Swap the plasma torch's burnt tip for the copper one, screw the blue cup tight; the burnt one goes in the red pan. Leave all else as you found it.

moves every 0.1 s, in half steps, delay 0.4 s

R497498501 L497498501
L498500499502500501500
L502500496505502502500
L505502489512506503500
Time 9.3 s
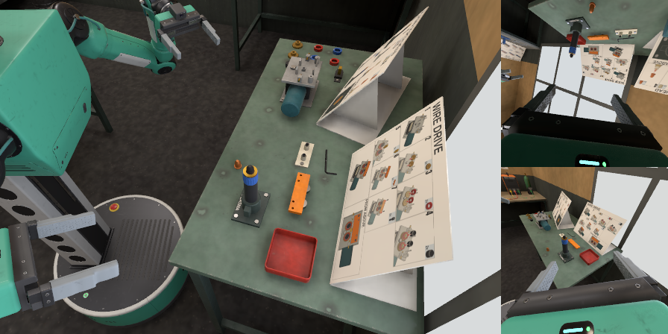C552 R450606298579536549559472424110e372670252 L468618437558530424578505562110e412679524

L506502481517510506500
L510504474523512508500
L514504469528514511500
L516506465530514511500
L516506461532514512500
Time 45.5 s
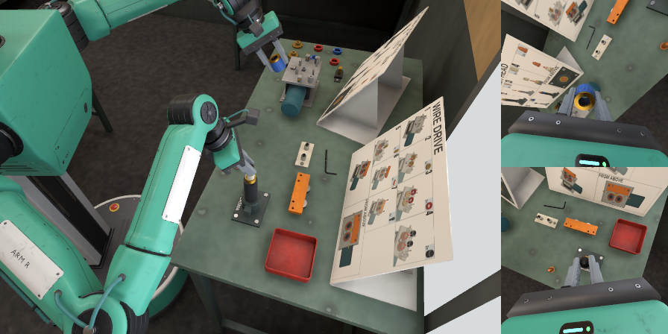C552 R501648364548587510521500402017e446635277 L521634440551586493414551493034e448608522

R540490437500510500500
R544516432501510498500
R543538434501508498500
R540556437500508500500
R535566441500510500500
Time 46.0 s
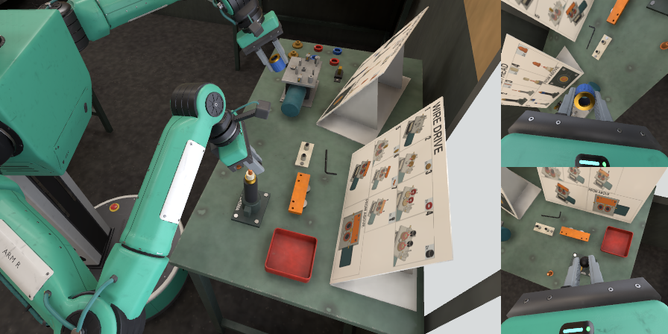C552 R506638356548587508517500401017e446630275 L521633440551586493414551493034e448608522

R532572449501510498500
R529576452499510497500
R526580457498510499500
R521580463500510500500
R515572472500508500500e487522499
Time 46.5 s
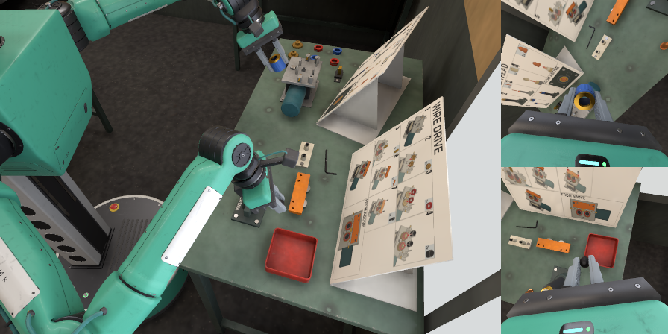C552 R518652339549587505508501400017e438634268 L521634440551586493414551493034e448608522

R510560478498506499500e491516500
R505538489
R502522496
hold
R497500501
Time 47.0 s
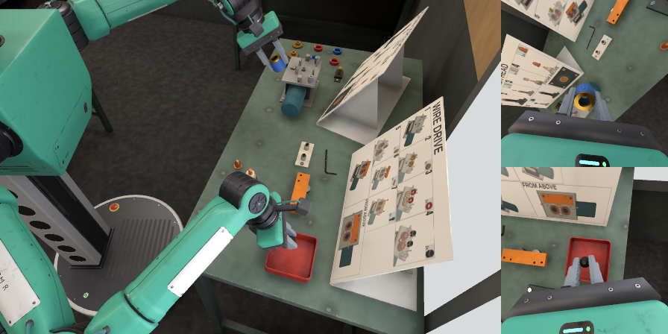C552 R525672329549587500500500400017e433642265 L521633440551586493414551493034e448607522

hold
hold
R498506499
R498514499
R497528501
R497536501501502498500
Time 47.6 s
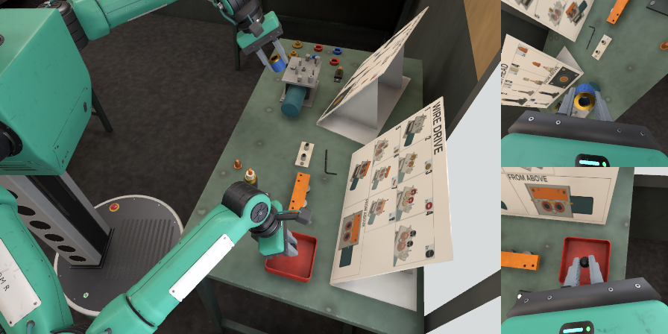C552 R526677328549587500499500400017e431644265 L521633440551586493414551493034e448607522

R497534501
R497528501
R498516499
R498508499500500500521
hold
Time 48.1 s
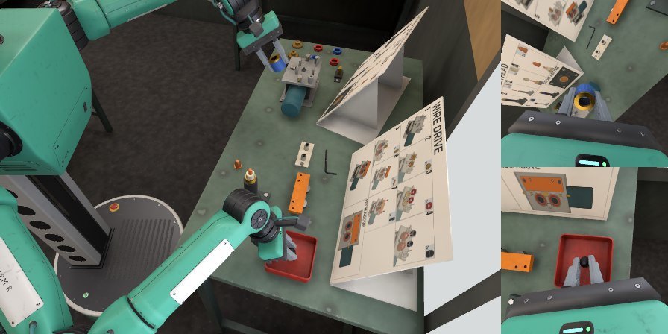C552 R526684328549587500498500400017e430646265 L521634440551586493414551493034e448607522

hold
hold
hold
hold
R497490501
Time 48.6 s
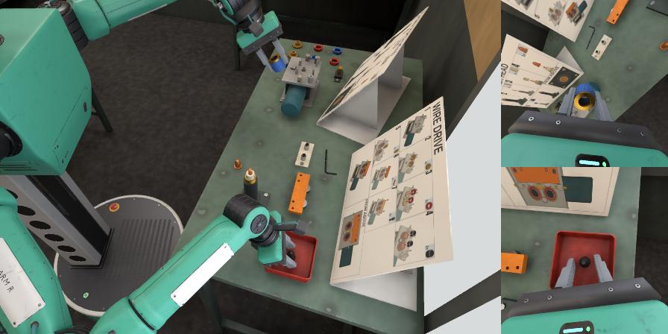C552 R526688328550587500498500400038e430648265 L521633440551586493414551493034e448607522

R497484501
R495472502
R489464504500498500503
R473458507500494500500
R452460513500492500503
R432466524500488500500
R419474538500486500503
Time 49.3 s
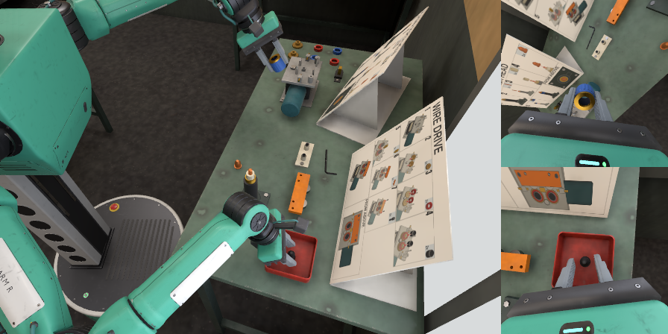C552 R526685328550587500498501400038e430647265 L521634440551586493414551493034e448607522

R414480549500484500500
R417482561500482500504
R424484571499482502500e510500507
R430488580501482503504e525504522
R440488589501484503500e537510534
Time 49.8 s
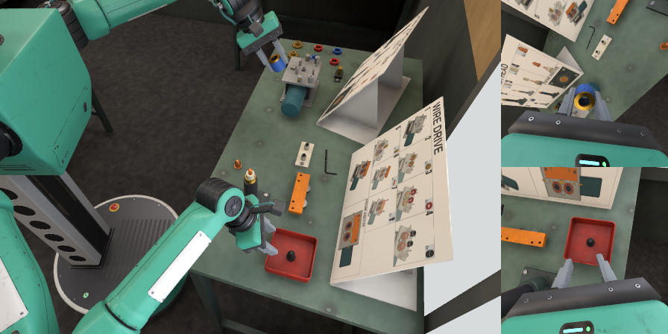C552 R511676333550587504507500400047e426644260 L521633440551586493414551493034e448607522

R448490595500484500503
R459494600500482500500
R469496602500482500504
R481498604500482500500
R492502604500484500504
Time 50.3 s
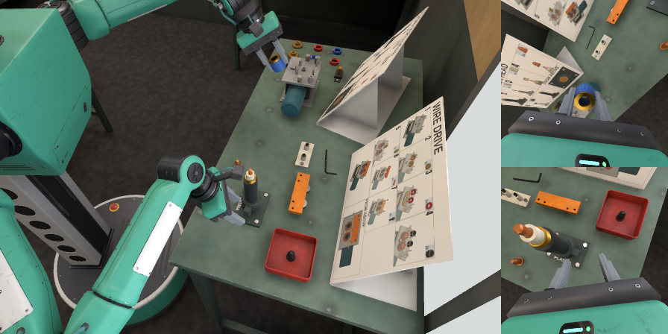C552 R492672353548587512523500403055e429645263 L521633440551586493414551493034e448607522

R504506603500484500500
R515510597500484500500e546506578
R519512579500486500500
R519512559500488500500
R512510536
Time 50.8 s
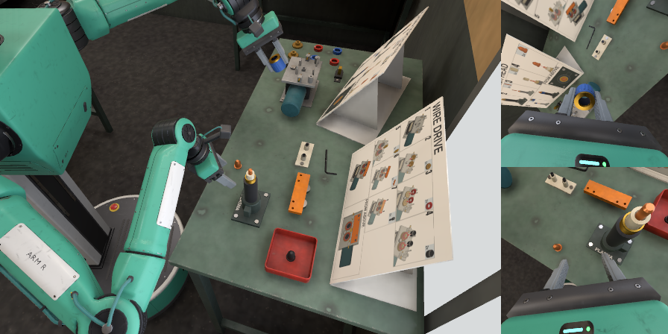C552 R485672380546587519538500408066e444650282 L521634440551586493414551493034e448607522

R505506518503496499500
hold
R500500500
hold
hold
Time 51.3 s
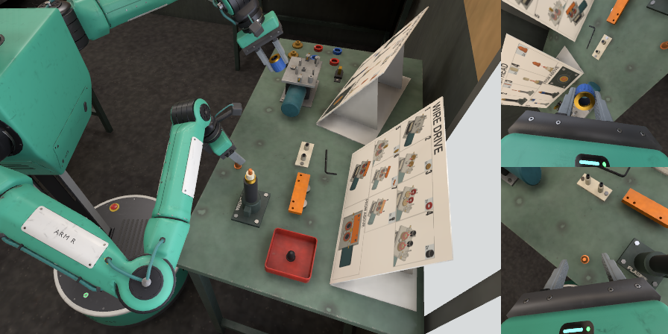C552 R490675400543587523549499413066e452651298 L521634440551586493414551493034e448607522

hold
R499508497500500500494
R499522497500502500475
R499536497
R498546499498500499493
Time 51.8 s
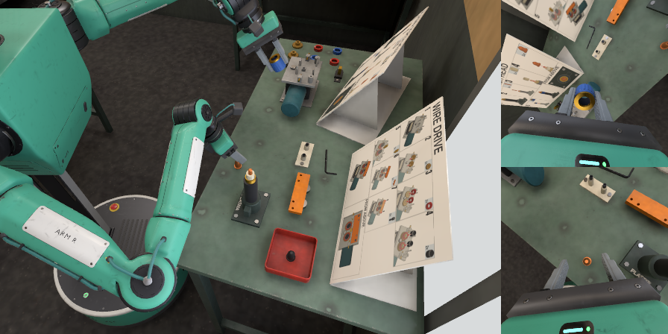C552 R490675401543587525550500413066e452652298 L521634440551586493414551493034e448607522

R498544499
R498534499500500500500
R498522499
R496512498
hold
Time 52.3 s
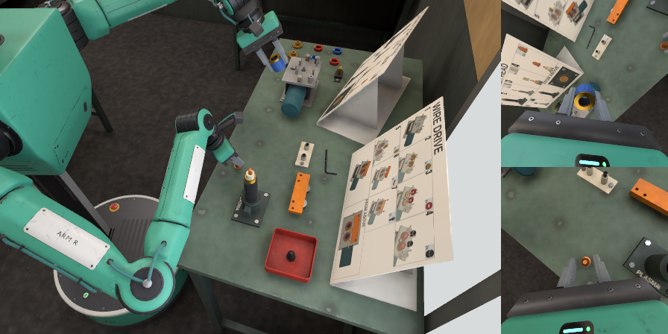C552 R490684401543587524549499413034e450655298 L521634440551586493414551493034e448607522

hold
R500498500500500500466
hold
hold
hold
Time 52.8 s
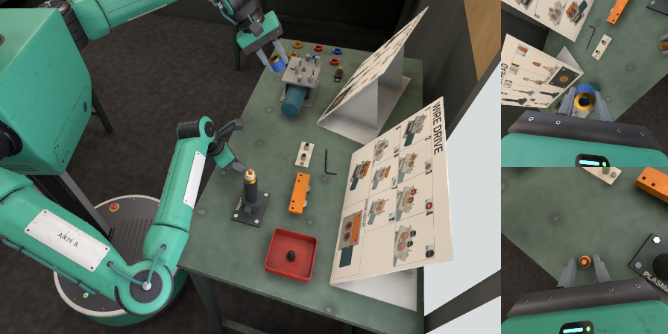C552 R490689401543587524549500413034e449658297 L521634440551586493414551493034e448607522

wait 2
R498492499
R498486499
R499472497
R499458493500502500500
R501442487500506500500
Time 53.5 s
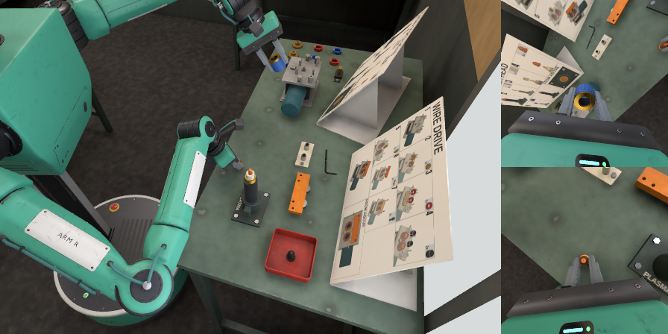C552 R490689401543587524549500413017e449658298 L521634440551586493414551493034e448607522

R504430482500508500500
R506420472500510500500
R508416464500512500500
R510418458500512500500
R512420455500512500500
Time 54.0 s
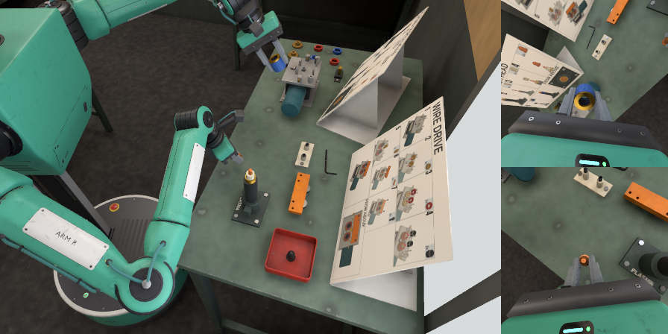C552 R491678399544587523546500411017e451654297 L521634440551586493414551493034e448607522

R512422449501514498500
R514426445501514498500
R516434437500514500500
R517442433500512500500
R515458432500512500500
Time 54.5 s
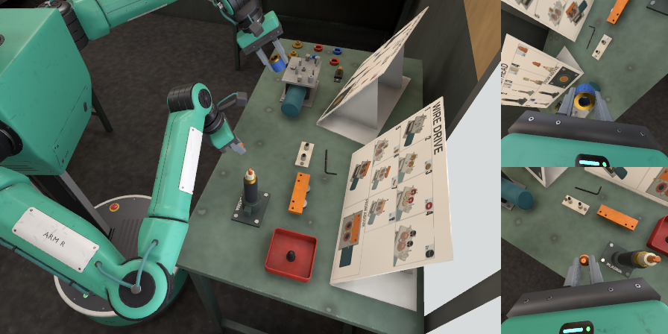C552 R494657388546587518536500407017e453644293 L521634440551586493414551493034e448607522

R514474436500512500500
R512492449500508500500
R508504462500506500500
R503510479
R501508494
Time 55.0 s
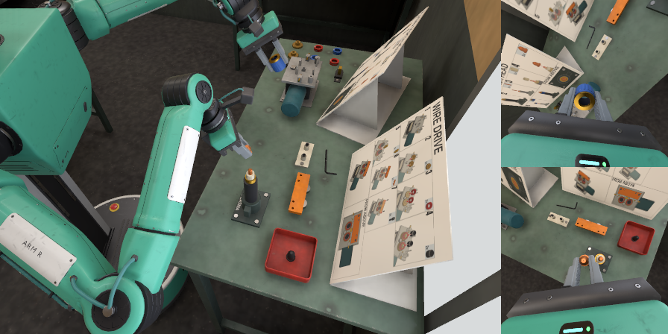C552 R499642371548587512525500403017e451635284 L521634440551586493414551493034e448607522

R498504499
hold
hold
R498498499
hold
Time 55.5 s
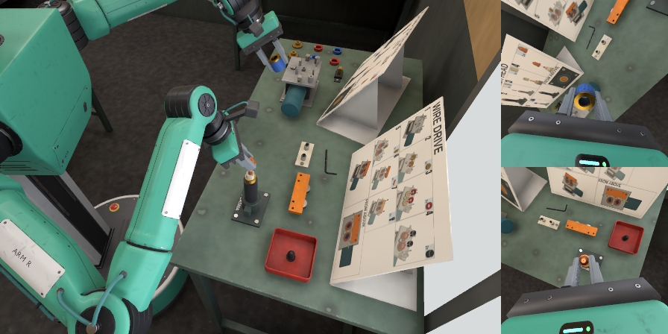C552 R501644364548587511521500402017e447635278 L521634440551586493414551493034e448607522

R496500500
R496504500
R496506500
R496508500
R496508500
R496508498
R498508499
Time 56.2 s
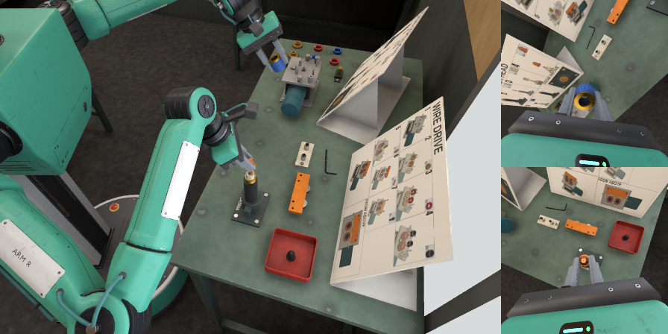C552 R500644364548587511521500402017e446636278 L521633440551586493414551493034e448607522

R497510501
R497510501
R498508499
R498508499
R498508499
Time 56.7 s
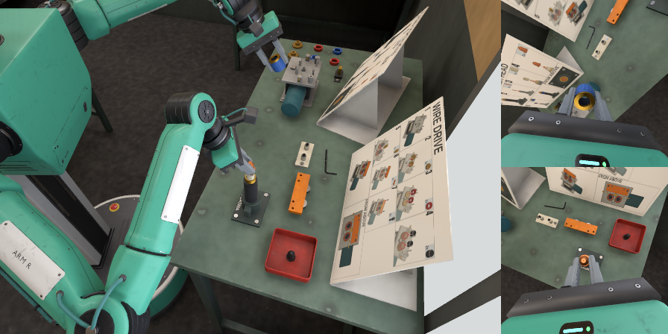C552 R500647364548587511521500402017e446637277 L521633440551586493414551493034e448607522

R497508501
R497506501
R498498499
hold
hold
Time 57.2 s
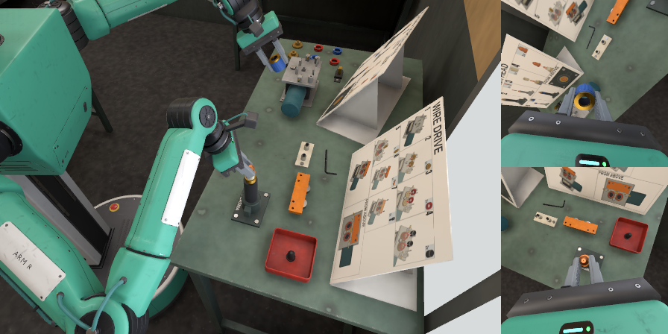C552 R500650364548587511521500402017e445638277 L521634440551586493414551493034e448607522

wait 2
R497498501
R497498501500500500523
L495498491
L493498481501500503500
R496494498 L489498462501500507500
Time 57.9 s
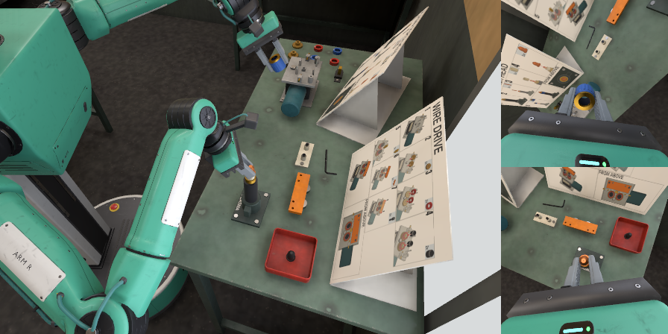C552 R500650364548587511521500402017e445639277 L521634440551586493414551493034e448607522

R496486498 L484498444501500512500
R496474494 L478498424502500514500
R497464488500504500506 L474496413503500517500
R494458469500508500500 L472496406502500519500
R490458449500512500511 L472496406502500519500
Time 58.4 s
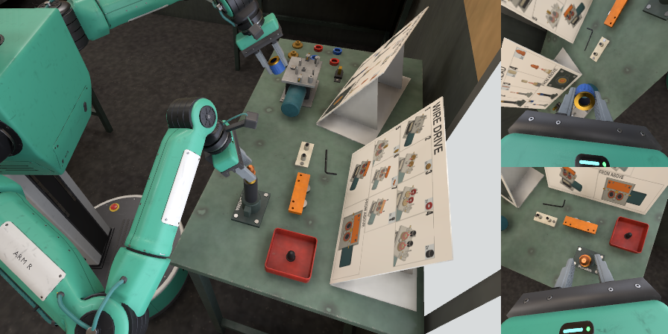C552 R500650364548587511521500402040e445638277 L520634436549587493413548493034e450607519

R485468427500516500500 L472498406502500519500e534484412
R483476413500520500507 L472498406501500518500
R482486404499522502500 L472500406501500518500
R481492401499522502507 L472500406501500518500
R482494400500522500500 L473502409502500519500
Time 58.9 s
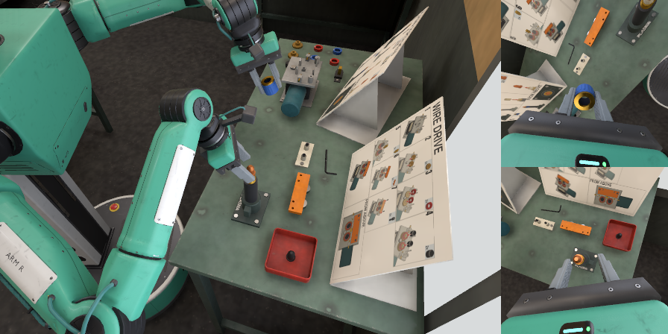C552 R499641358549587508516500401052e444634274 L514633413534594496406534494034e461603498

R481494401500522500507 L473506409502502519500
R480492403499522502500 L474512411501502516500
R481492406499522502505 L475520416501500516500
R483492413499520502500 L479528431502500514500
R484490425500518500500 L483534446501500512500
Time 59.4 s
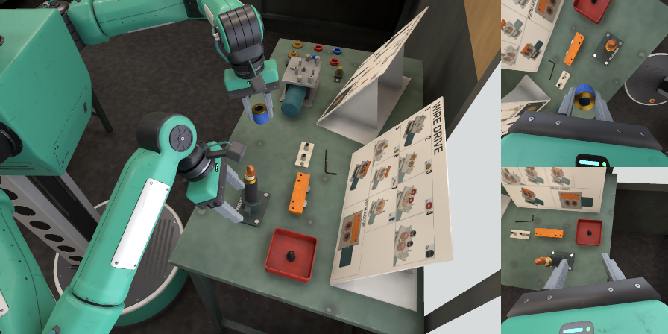C552 R495638331549587499496500400066e429631258 L507634387517599498402517494034e467601473

R489490447498514499500 L488540468499500508500
R493492468497508501500 L491542485
R495494487 L497538497499500502500
R497496497500502500503 L497534501
L497524501
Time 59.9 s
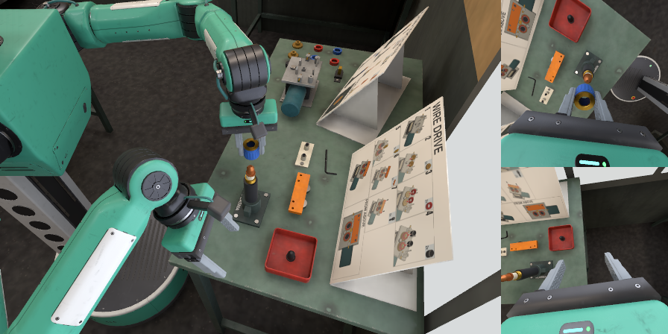C552 R491636307547588490477501403078e412628247 L502640365502600500400502495034e468603451

L497512501
R497498503 L497504503
hold
hold
L499498502
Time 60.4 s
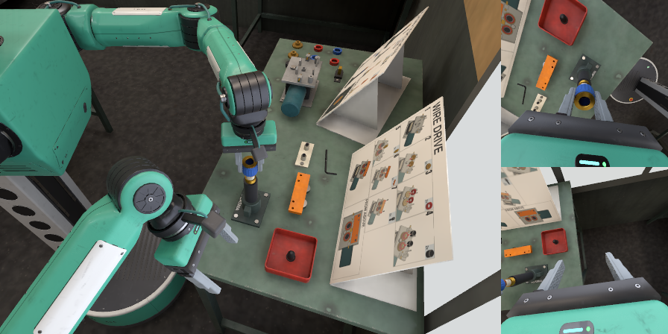C552 R490636302546588487473500404081e409627245 L501651363500600500400500495034e468609450

hold
hold
L497498503
R498496505 L498498505
hold
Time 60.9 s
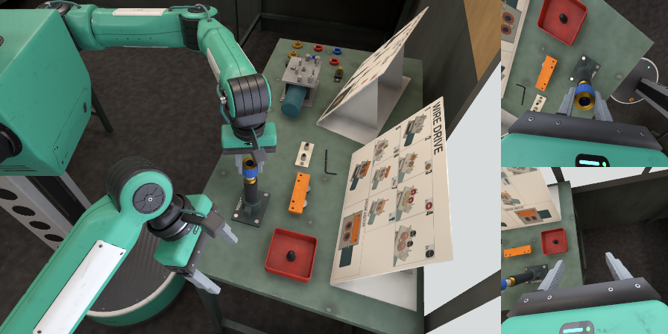C552 R490636302546588487473500404081e409627245 L501652363500600500400500495034e468609450

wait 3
L497500503
L497502503500498500500
L497506501
L497508501
L499508502
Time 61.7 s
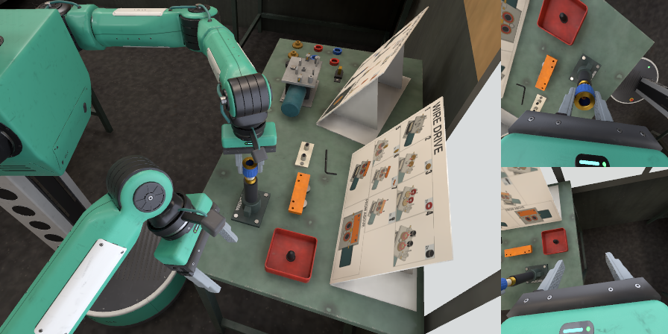C552 R490636302546588487473500404081e409627246 L501652363500600500400500495034e468609450

L498506504
L497506503
L497508503
L499508502
L499508502
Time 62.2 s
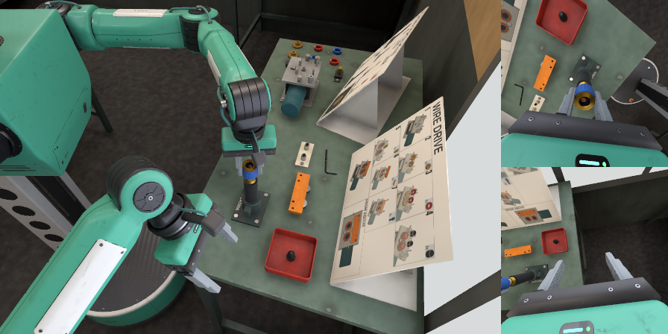C552 R490636302546588487473500404081e409627246 L501654363500600500400500494034e468611450

L497508501
L497508503
L497508503
L498508504
L497508501
